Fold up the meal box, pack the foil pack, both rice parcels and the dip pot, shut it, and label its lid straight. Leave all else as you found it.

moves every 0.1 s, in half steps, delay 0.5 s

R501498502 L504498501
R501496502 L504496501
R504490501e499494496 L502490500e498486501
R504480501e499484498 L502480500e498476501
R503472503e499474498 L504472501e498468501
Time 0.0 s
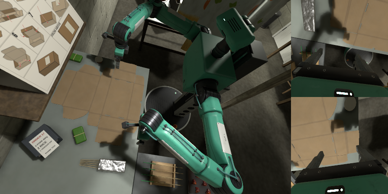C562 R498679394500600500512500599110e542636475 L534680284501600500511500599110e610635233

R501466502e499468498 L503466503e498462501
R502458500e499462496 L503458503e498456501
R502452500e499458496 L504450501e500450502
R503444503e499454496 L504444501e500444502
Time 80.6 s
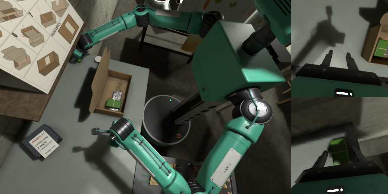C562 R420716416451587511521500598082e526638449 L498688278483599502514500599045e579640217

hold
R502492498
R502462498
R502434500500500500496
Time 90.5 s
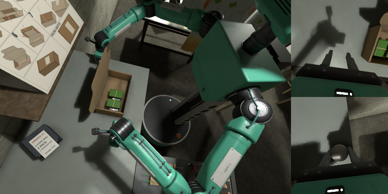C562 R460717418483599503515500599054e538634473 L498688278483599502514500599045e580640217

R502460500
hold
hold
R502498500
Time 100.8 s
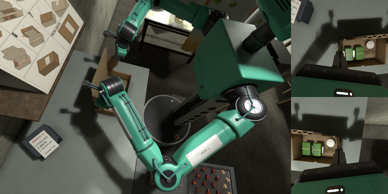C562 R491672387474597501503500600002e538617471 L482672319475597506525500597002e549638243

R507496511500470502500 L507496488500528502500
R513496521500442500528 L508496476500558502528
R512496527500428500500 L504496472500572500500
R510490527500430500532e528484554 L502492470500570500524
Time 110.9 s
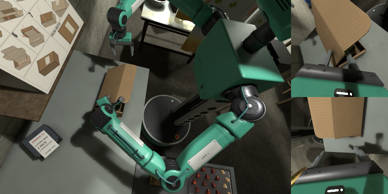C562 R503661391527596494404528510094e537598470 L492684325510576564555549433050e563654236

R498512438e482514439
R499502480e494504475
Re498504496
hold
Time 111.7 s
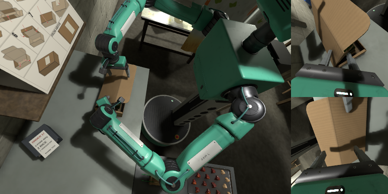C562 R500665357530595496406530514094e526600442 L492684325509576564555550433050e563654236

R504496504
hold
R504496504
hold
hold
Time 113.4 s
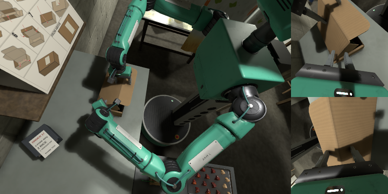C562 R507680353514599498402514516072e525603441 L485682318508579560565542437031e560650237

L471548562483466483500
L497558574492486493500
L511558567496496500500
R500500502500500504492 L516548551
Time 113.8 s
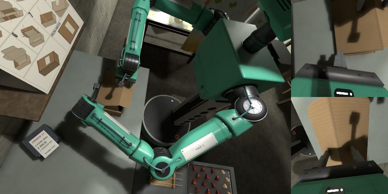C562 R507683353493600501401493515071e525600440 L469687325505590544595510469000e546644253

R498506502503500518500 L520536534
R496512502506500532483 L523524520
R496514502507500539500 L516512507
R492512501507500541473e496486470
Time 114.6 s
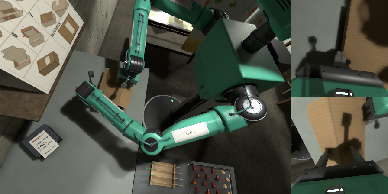C562 R506686353472596505405471514065e525598437 L469703343505593537599501485000e542649268

R504516500503500512500
R506518500503500512503
R506520502501500510500
R508522503502500506513
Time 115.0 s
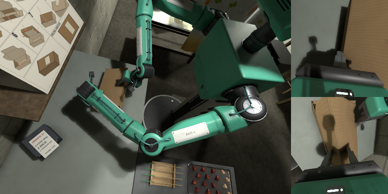C562 R505688353450586507415449513047e524596431 L469703343505593537599501485000e542649268

R514524501501500492500
R516510499497500482514
R518504499496500476500
R520506499496502474500e501500518
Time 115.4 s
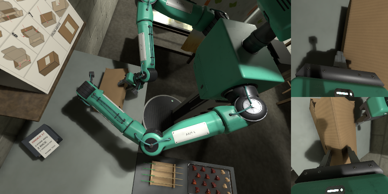C562 R506690353443582508419442513054e524598428 L469703343505593537599501485000e542649268

R520518499496502472500e501512514
R520530497496500472500e501528516
R516538499496500476500e501536514
R508534499497500482500e500528506 Le498496504
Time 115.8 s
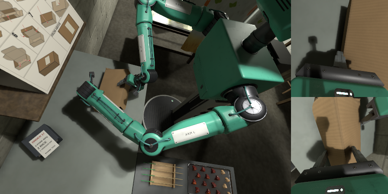C562 R510693353454589507412453513081e524600430 L469704344505593537599500485000e542650268

R506528500499500490500e498522498
R504520500
R504516500500500498500
hold
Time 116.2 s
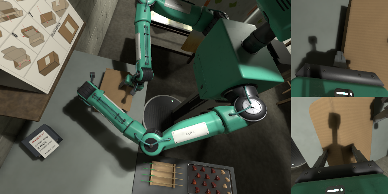C562 R513698353470595505406469514080e524604432 L470705344506593537599500484000e542650268

hold
R514470499498500496471 L493462485500500500517
R522428500498500494460 L482424469500500502531
R517410511498500496464 L475412452501502508500
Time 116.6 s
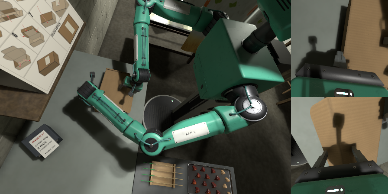C562 R513702352472596504405472515081e524606432 L470704344506593537599500485000e542649268

R508422527494500496477e512452551 L476430438501504516508
R484448553489498491500 L470454414502506528500
R462472577485498487493 L464472393503510540506
R449486595483498487500 L461486381505512548500e551502407
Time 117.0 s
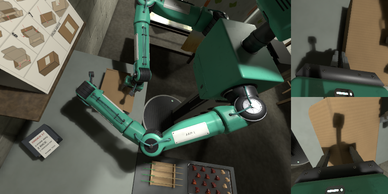C562 R515695352474596504405474515044e524602434 L467697340505593537599501485031e541646266

R447490598483498487494 L461488379504512550506
R447490598481498487500 L463490377504512550500
R447490598481498487493e553516594 L465492377504512550503
R447490600481498487500 L465502377505512546500
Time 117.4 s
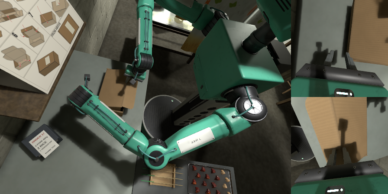C562 R512683363480598496403481515014e529596451 L461687322489592539596520480045e546643252

R449490593483498487500 L465510377505510544503
R470496558 L465514379503510542500
R491498519496500498500 L467516379503510542503
L467516377503510542500
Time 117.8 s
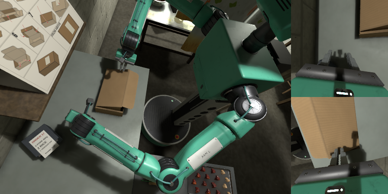C562 R500681384490598482402493516000e540599475 L452685296460580544579554473054e559645234

R502498498 L472516384503508540500
L483508431502504526500
L495502480499502510500
hold
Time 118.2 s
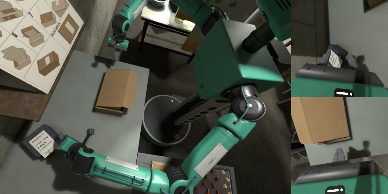C562 R493680397496596474401500515000e547602485 L443688267439560551553579469060e569651228

hold
hold
hold
L504496502
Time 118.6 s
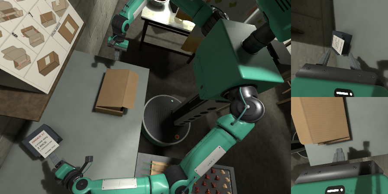C562 R493680397496597474401500515000e547602485 L439690254432550554539587469060e570656230

R502500498 L504494504
L504494504
hold
hold
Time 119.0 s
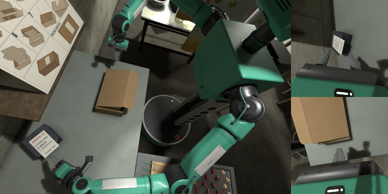C562 R493680397496597474401500515000e547602484 L439690254432550554539587469060e570656230

R532490478510500507527 L517486541500494478486e493470485
R559484456517500511540 L534476581497488458472
R572480445519500513540 L545470596496486450500
R572482447519500513540e469468454 L545476596496486448488
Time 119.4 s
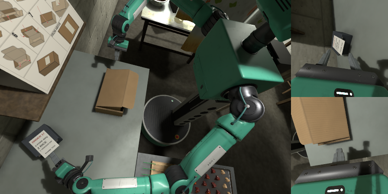C562 R493680396496597474401500515000e546602484 L440689255432550554539587469060e570656230

R570480447519500513529e464464439 L541478597496488448500
R568482447517500513533e463466431 L539486599498488450494
R566484447517500511500 L535498601497488454500
R560486444517500511510 L529510604497490458495
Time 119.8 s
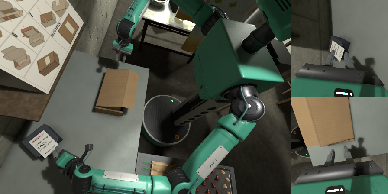C562 R502678389490598484401492515050e543597480 L445686268443566549561574471032e569648226

R539500435511500509500 L526518606497490460500
R515516425506500504500 L526520606497490460500
R496528419e467520403 L524518606497490462500
R486532421e474520412 L524518606497490464492
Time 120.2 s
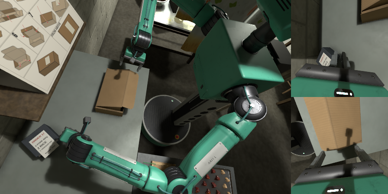C562 R517674377480598497403481513103e536590466 L453684288466584542586546477014e559641232

R486532439e481528434 L527524602498492468500e458500583
R489532461 L529530598500494476500
R491532483 L527538594499498488500
R494534496 L528546588
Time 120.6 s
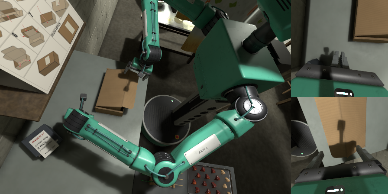C562 R520678359476597503404476512110e528590446 L459688314492592538598515484000e548641248

R494532502 L525542568500500500500
R492528501 L525532546
R490518503500500498500 L524524528
R486508503500500500500 L521518516
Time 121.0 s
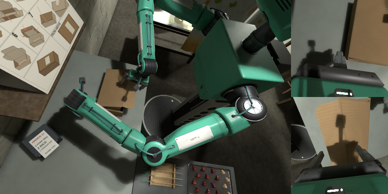C562 R518684351476597503404476512110e525596435 L464695332505593537599500487000e541643263

R482504503501500508500 L514510507
R480504503503500518497
R478502502503500520500
R478498502501500518495e499492490
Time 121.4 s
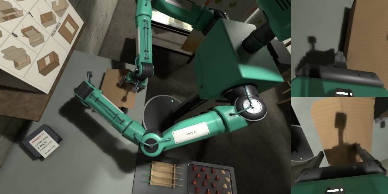C562 R515691352477597503404477512110e524600435 L469703344505593537599500487000e542648268

R476498504501500514500
R476498504501500510490
R475500506502500506500
R475506506502500502490
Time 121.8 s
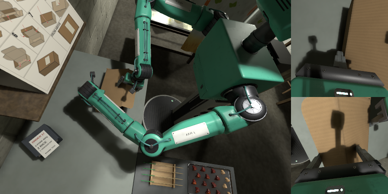C562 R511691352467594504406467512107e524600433 L470704344505593537599500487000e542649267

R473508506500500500490
R473514506500500496490
R473516506500500496500
R477518506500500494490
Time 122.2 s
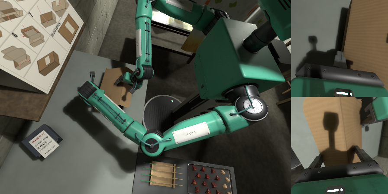C562 R506690352458590505410457511099e524598432 L470704344504593537599501487000e542649268

R490510505501500492490
R504504502499502488490
R512496501499502488490
R518492501499502488490
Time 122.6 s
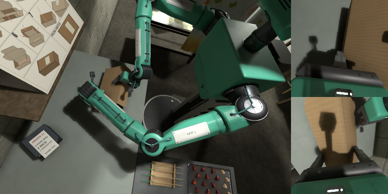C562 R501689353452588505413452511092e524598432 L469704344504593537599501487000e542649268

R520488499499500488490
R520488499501500490490e502488502
R518498499502500498490
R516508499502500506490
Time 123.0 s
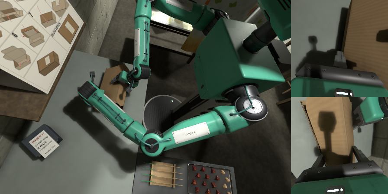C562 R500688353452587506413452511084e524597432 L470704344505593537599500487000e542649268

R512508499500500504490
R510508501500500498490
R508506501501500492490
R510506501501500490490
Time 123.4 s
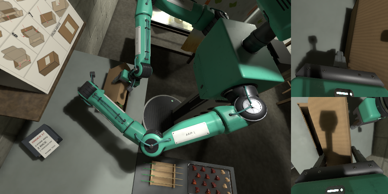C562 R502686353452587506413451511077e524595432 L470704344505593537599500487000e542649267

hold
hold
hold
R508508501499498484500 L508498499
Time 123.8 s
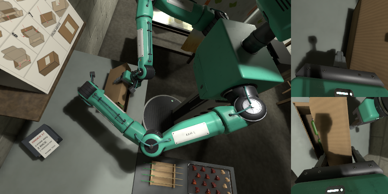C562 R502686353447585507416447511072e524595430 L470704344505593537599500487000e542649267

R504508502498500478510 L516498499
R502508502498500474505 L518498499
R500512502498500474509 L516500499
R502514502497500482500 L516500499e501496492
R508522501499500488506 L516498499
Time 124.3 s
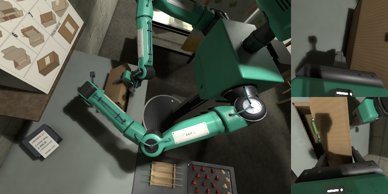C562 R502686353447585507416447511072e524595431 L470704344505593537599500487000e543649267

R514524499 L510496499500502500500
R516520499498500494504
R520518497
R520512499500500496503
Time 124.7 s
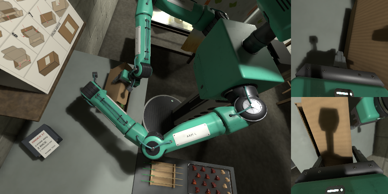C562 R502687353458590506410457512085e525596433 L474704344505593537599500487000e544650264

R526512498
R526506498e498504494
R528500498500500494500e500498498
R528496498499500492500e500496500
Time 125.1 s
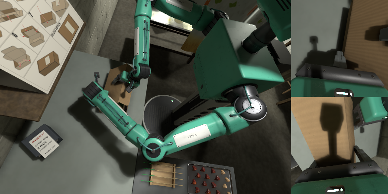C562 R504690353460591505409459512098e524598433 L475704343505593537599500486000e544650263

R526494498498500494500
R524492498500500498510
R524494498502500504500
R522488498502498506500
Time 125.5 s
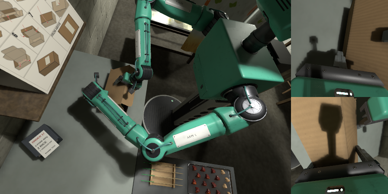C562 R508691352460591505409459512105e524598431 L475704343505593537599500486000e544650263

R522474498
R520460497498500498493
R506456500497502482500
R494462504497500464485
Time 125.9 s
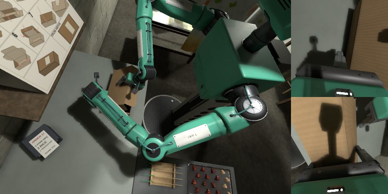C562 R513690352460591506409460512110e524597430 L475704344505593537599500486000e544649263

R482464505493500451500
R480466503492500449500
R488476501494500468500
hold
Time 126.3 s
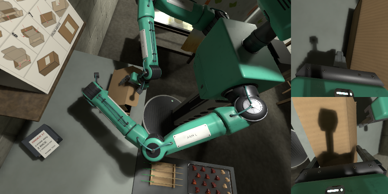C562 R517684351461592505409460512110e524594432 L475704343505593537599500486000e544649263

R502500500500500498497
hold
hold
hold
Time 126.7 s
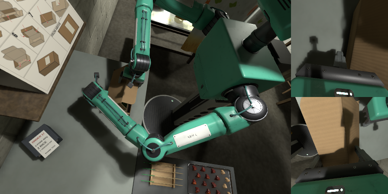C562 R513677352493600501401493513096e526595440 L475704344505593537599500486000e544649263

hold
R504500500500500498506
R508502499 L506498500
R512502499500502496510 L510498501
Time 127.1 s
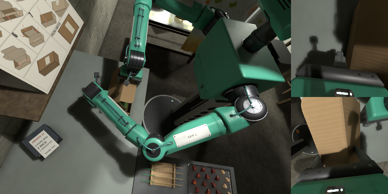C562 R513677352494600501401494513096e526595440 L475704344505593537599500486000e544649263

R514500499498502494500 L512498499
R516498499 L512498499
R516500499498500494500 L512498501
R514502499499500492500 L512498501
R512504499499500492500 L512500499
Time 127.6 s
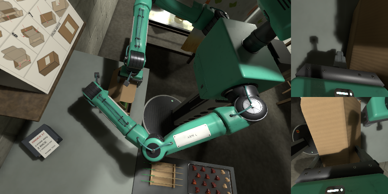C562 R514677352496600501401496514110e526596440 L476704343505593537599500486000e545649263

R512506499501500492500 L512500499
R514506499499500490500 L512498501
R514506499499500488500e500508502 L510496501
R514506501499500488500 L508498501
